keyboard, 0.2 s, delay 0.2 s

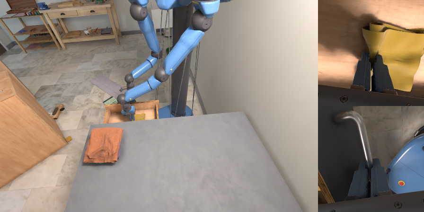R -280 919 881, 2 92 -40, -6 40 92, 10. L -268 922 725, 12 99 1, 99 -12 5, 10. Base. Camera 1643, -5 73 68, 100 6 0

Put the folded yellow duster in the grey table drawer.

R> x10 L> a4 s1 j2 z16
